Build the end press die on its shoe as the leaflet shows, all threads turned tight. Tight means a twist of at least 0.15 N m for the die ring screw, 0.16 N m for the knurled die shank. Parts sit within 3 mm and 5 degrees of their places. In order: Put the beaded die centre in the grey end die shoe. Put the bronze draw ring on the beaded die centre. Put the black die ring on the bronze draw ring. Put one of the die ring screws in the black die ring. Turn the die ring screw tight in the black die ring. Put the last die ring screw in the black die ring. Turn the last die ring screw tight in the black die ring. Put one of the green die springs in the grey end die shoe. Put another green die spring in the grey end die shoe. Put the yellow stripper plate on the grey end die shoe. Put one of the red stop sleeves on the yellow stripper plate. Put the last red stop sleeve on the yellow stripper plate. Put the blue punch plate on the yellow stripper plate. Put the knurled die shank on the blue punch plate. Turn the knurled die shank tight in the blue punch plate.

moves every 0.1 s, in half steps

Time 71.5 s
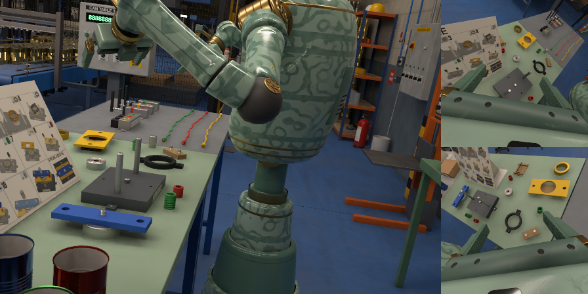C515 R476544650443568454449514585110e557520726 L439528515464559573584486552110e521533472

hold
R500504500 L500502500
R500514500e499522497 L500512500e504506498
R500526500e498540496 L500528500e506516494
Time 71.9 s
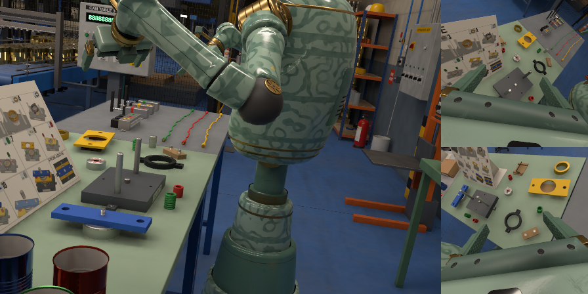C515 R476546650443568454449514585110e557522726 L439530515464559573584486552110e522534471

R500538500e497552498 L500540500e505528496
R500548500e498556499 L500548500e505536499
R500554500e501558498 L500552500e506540501
R500548500e498552499 L500548500e504538500
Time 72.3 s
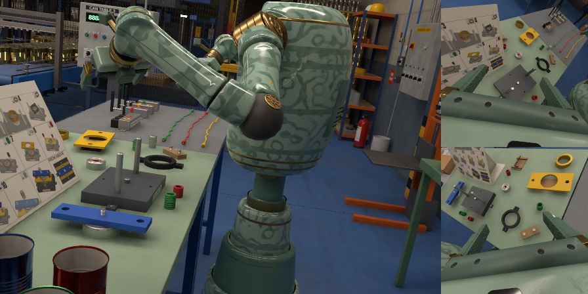C515 R476557650443568454449514585110e557534726 L439541515465559573584486552110e523541471

R500542500e497548501 L500542500e500536500
R500540500e496548502 L500540500e500538500
R500546500499500497500e495550501 L500544500e501540503
R499546502e495546501 L502540501e499540502
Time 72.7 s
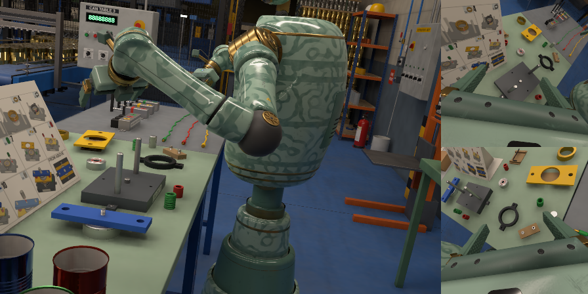C515 R476567650444569454449515585110e556545726 L439551515465559573584486552110e524550471

R496548502499500497500e495546501 L502540501e501538503
R496548502e495544501 L500540500e501536503
R495546501499500497500e493542503 L500536500e499536502
R497546501e493542503 L500534500e499534502
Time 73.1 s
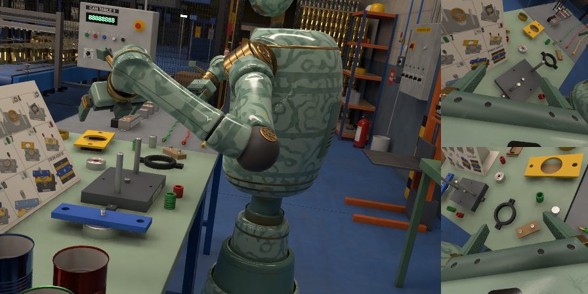C515 R475576650445569453449516584110e555554726 L439558515465559573584486552110e524558472

R497548501498500496500e493544503 L502538501e502536501
R496546502e491544504 L503536499e501536503
R496536502499500497500e488542504 L503528499e497534501
R497522501e491526504 L501514498e498520499
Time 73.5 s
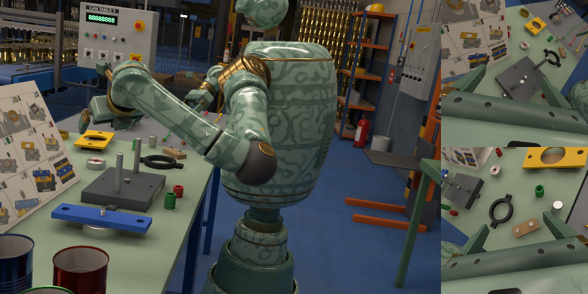C515 R474585650446570453449518584110e553563727 L439565515465559573584486552110e524565472

hold
R503500499
hold
hold
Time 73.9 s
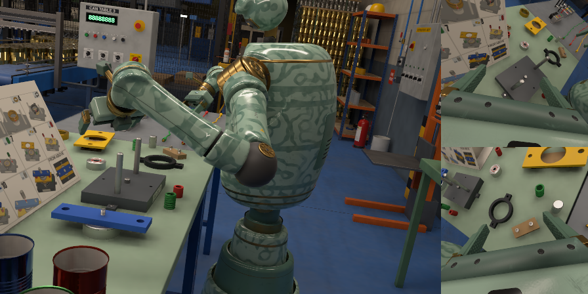C515 R474586650446570453449518584110e552564727 L439566515465559573584486552110e524566472

hold
B500500502
B499500509
B498499521
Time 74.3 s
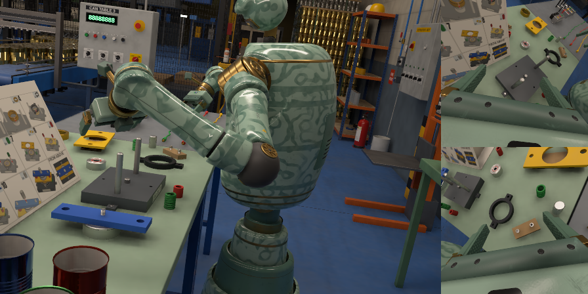C515 R473586649447570452448518583110e551564727 L441566513463559572583486554110e525566472

B498499533
B497499544
B496498553
B496498561
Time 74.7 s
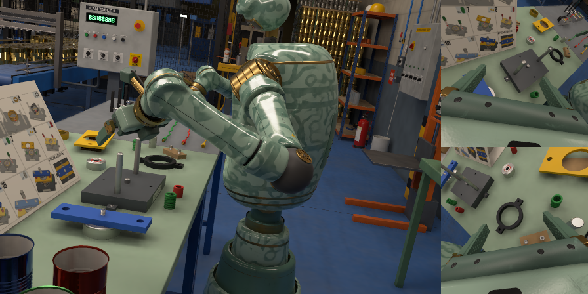C515 R468586637455570445437518575110e536564726 L455566498454559566575486565110e542566469

B495498568
B495498573
B494497577
B494497579
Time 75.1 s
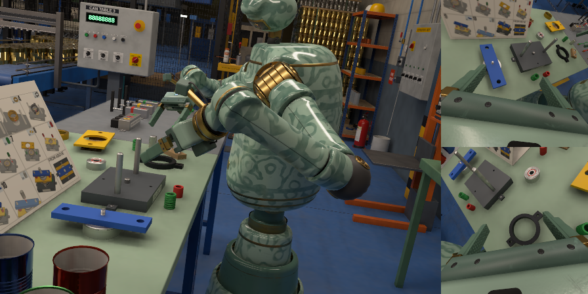C515 R463586618468570436422518559110e510564719 L481566479440559554559486580110e571566470

B494497578
B495498576
B495498572
B495498566
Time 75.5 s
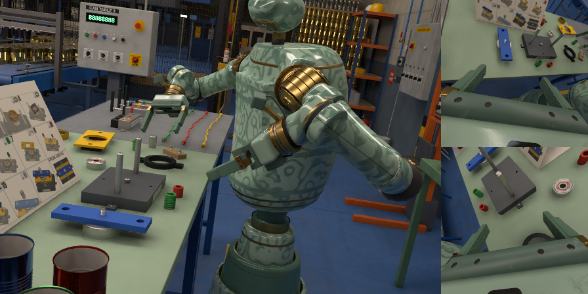C515 R462586597483570431410518540110e485564707 L510566466429559540540486591110e602566478

B496498559
B496498551
B497499541
B498499530
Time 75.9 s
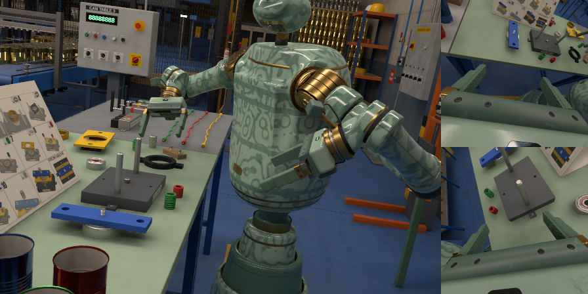C515 R464586584493570429406518527110e470564695 L531566462424559529526486596110e621566487

B499499518
L499500502
hold
hold
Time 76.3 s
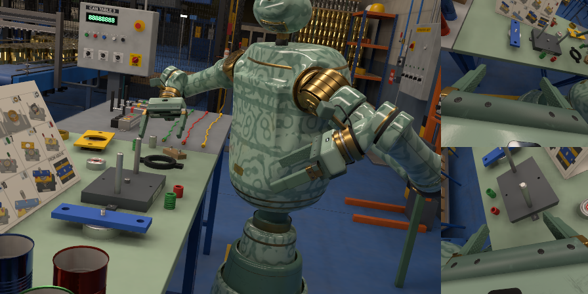C515 R465586583494570429405518525110e467564692 L534566461424559528524486596110e624566489

hold
hold
R497500501500500500470
R479506504504506500500
R458512508511512502500
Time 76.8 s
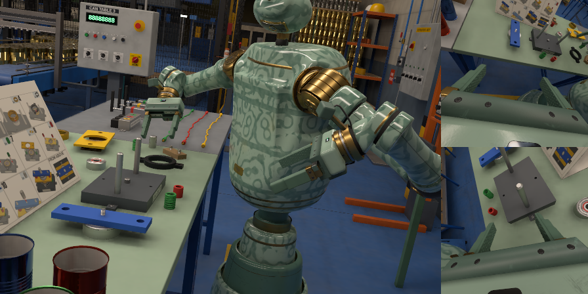C515 R462587583492572431406517529080e467564692 L534566461424559528524486596110e624566489

R438514510516520500500
R425516513522526499500
R416516515524528498500
R415516517524528498500
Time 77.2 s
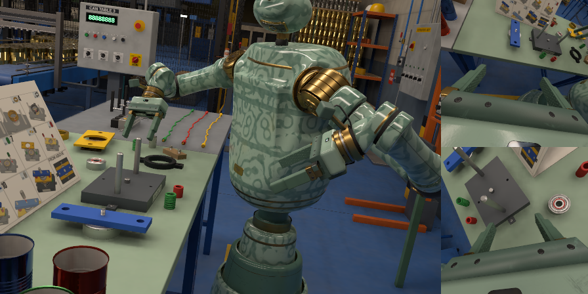C515 R445591586482582445413512547080e462563687 L533566461424559528524486596110e624566489

R415516517525530496500
R415518517525530494500
R418522516525530494500
R423528517525528494500
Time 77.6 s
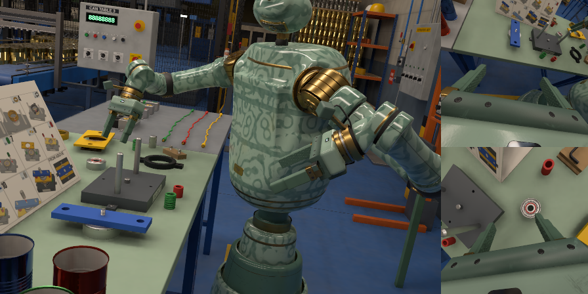C515 R429595589477590463424507565080e456560679 L533566461424559528524486596110e624566489

R436536513522526494500
R453542509517524494500
R472540504511514497500
R487532502505506499500
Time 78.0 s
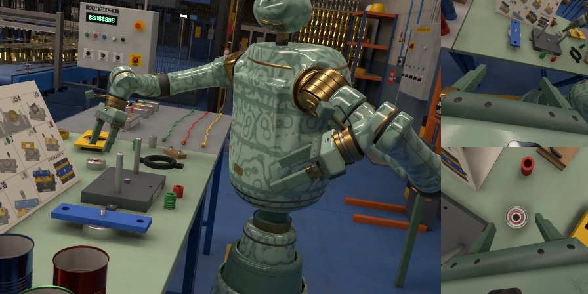C515 R418604591476595480436500577080e453560671 L533566461424559528524486596110e624566489

R496518502
hold
hold
hold
R501520498e500502500
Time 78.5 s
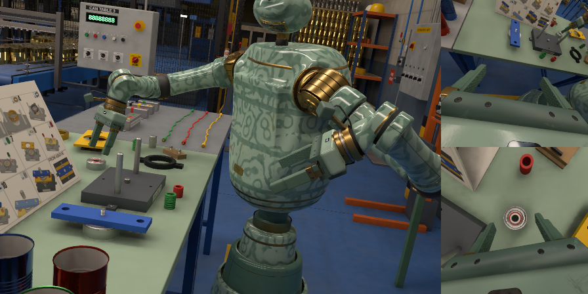C515 R418605591476595480436500577080e453561671 L533566461424559528524486596110e624566489

R501538498e502504501
R498542499e504510498
R497538498e505514496
R498534496
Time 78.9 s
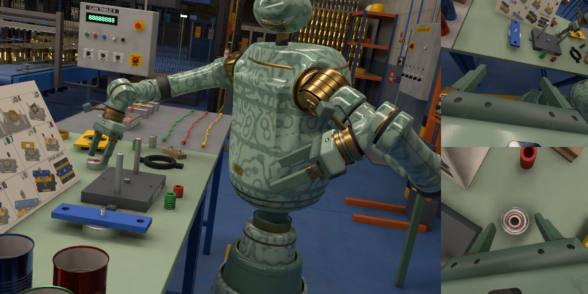C515 R418613591476595480436500577080e454563670 L533566461424559528524486596110e624566489

R498526496
R498514499
hold
hold
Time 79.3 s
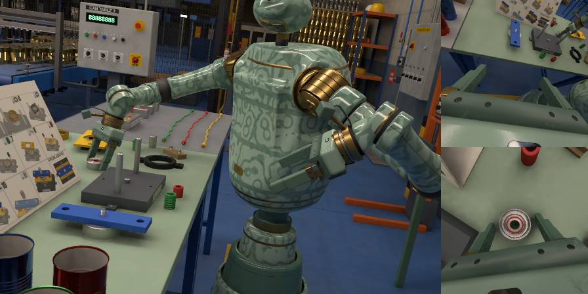C515 R417618590476595480436500577080e454565670 L533566461424559528524486596110e624566489

hold
hold
R500498500500500500460
R500498500500500500460
R500498500500500500460
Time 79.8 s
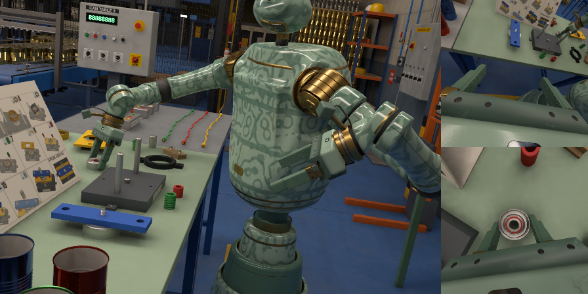C515 R417617590476595480436500577058e454565670 L533566461424559528524486596110e624566489

R500500500500500500490
R500500500500500500490
R500500500500500500490
R500496500
R502480501
R505458496
R520444482500496500500
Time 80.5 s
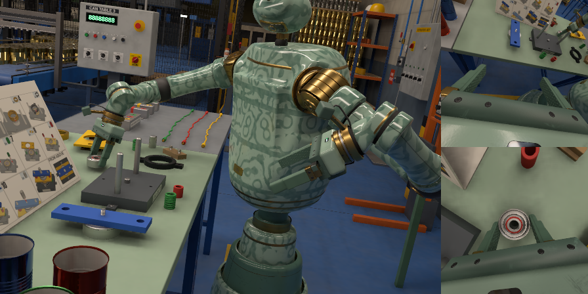C515 R417614590476595480436500577058e453563670 L533566461424559528524486596110e624566489

R537440466500492500500
R545444443500490500500e479474462
R547452425500490500500e474470442
R542460413500488500500e476470427
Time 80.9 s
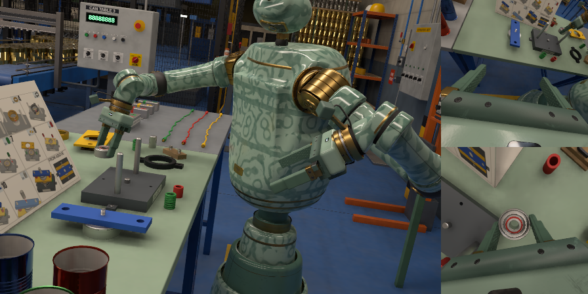C515 R426603579478595479431500573058e449557662 L533566461424559528524486596110e624566489

R536464408500488500500e478466419
R536468405498488499500e485470416
R541476408497488501500e492478416
R553488415499488502500e498480422
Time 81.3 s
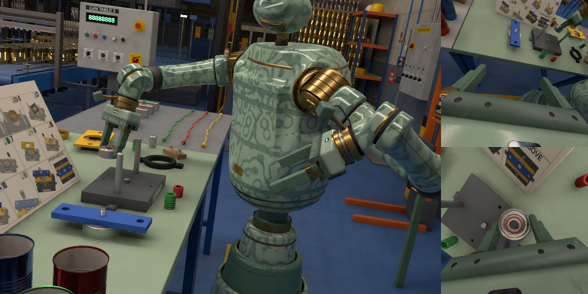C515 R434597558480595477425500566058e445551644 L533566461424559528524486596110e624566489

R566504428500488500500e503490432
R566520448500490500500e509506450
R557530467497492501500e509512466
R536530482498494499500e506508482
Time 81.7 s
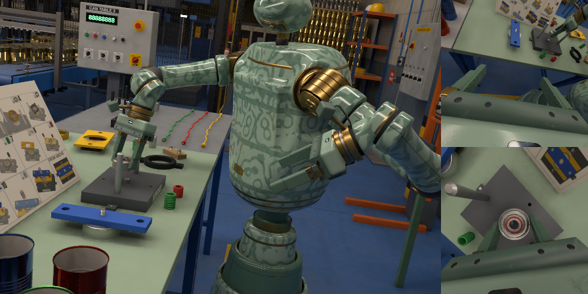C515 R447601546481595476420500560058e447551632 L533566461424559528524486596110e624566489

R517526494e502504492
R507514500e500502500
Re499500502
hold
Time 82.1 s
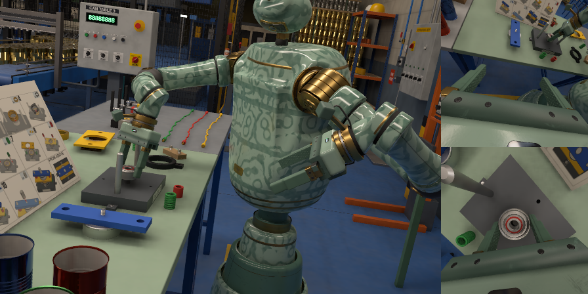C515 R449605545482595475420500559058e447552630 L533566461424559528524486596110e624566489

hold
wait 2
R501506503
R500514504
R500520504
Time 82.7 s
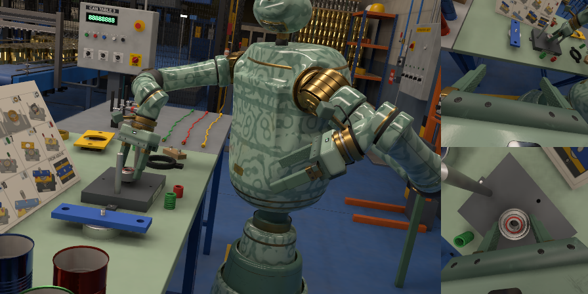C515 R449607546482595475420500559058e447553631 L533566461424559528524486596110e624566489

R501518503
R499512502
hold
hold
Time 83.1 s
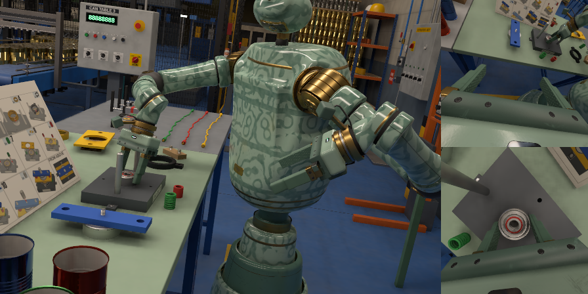C515 R449610546482595475419500559058e448555631 L534566461424559528524486596110e624566489

R499500502500500500514
hold
hold
hold
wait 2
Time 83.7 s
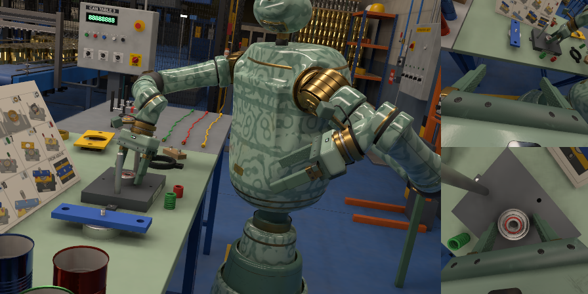C515 R449610546482595475419500559072e448555631 L533566461424559528524486596110e624566489

R504480505
R507460511
R497450524500504500500
R484452539500510500500
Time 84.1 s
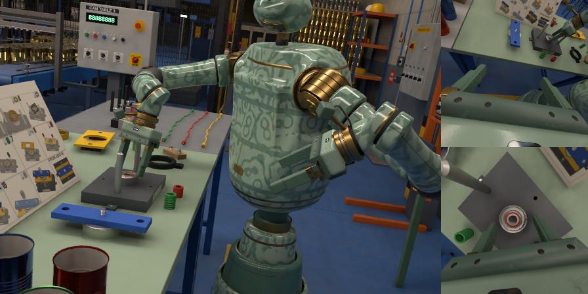C515 R450605547482595475420500559072e446551634 L533566461424559528524486596110e624566489

R461462558500516500500
R443472573500522500500
R435484582500524500500
R432494583500524500500
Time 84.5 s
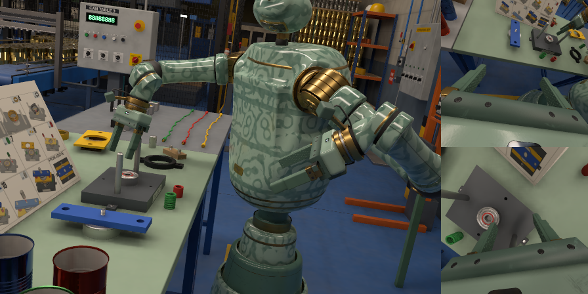C515 R438597563478595478430500571072e445547648 L533566461424559528524486596110e624566489

R431498585500526500500
R431500585500526500500
R433502586502526501500
R434502587502526501500
